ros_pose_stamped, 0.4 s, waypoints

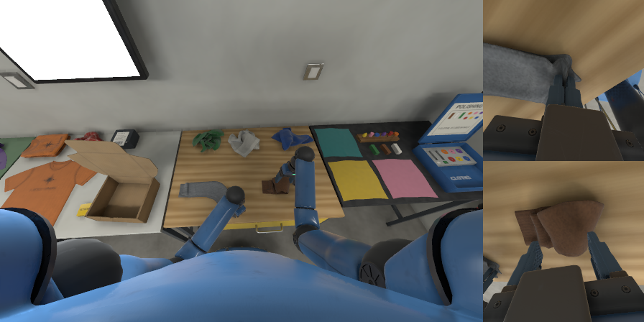R 494 -224 881, -1 17 -98, 6 -98 -17, 68. L 352 31 816, 3 3 -100, -78 -63 -5, 6. Base. Head 0 56. Camera 101 0 1642, 56 0 -83, 0 -100 0
right_pose: {position: {x: 0.4941, y: -0.2244, z: 0.8805}, orientation: {x: -0.996, y: -0.031, z: 0.003, w: 0.087}}
right_gripper: {position: 0.0683}
left_pose: {position: {x: 0.3516, y: 0.0310, z: 0.8161}, orientation: {x: -0.902, y: 0.432, z: -0.009, w: 0.021}}
left_gripper: {position: 0.0055}
base: {forward: 0.0000, left: 0.0000, turn_left: 0.000}
head: {pan: 0.001, tilt: 0.977}

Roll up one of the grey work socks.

right_pose: {position: {x: 0.4943, y: -0.2242, z: 0.8804}, orientation: {x: -0.996, y: -0.031, z: 0.004, w: 0.087}}
left_pose: {position: {x: 0.3533, y: 0.0330, z: 0.8228}, orientation: {x: -0.902, y: 0.432, z: 0.002, w: -0.018}}
left_gripper: {position: 0.0067}
base: {forward: 0.0000, left: 0.0001, turn_left: 0.000}
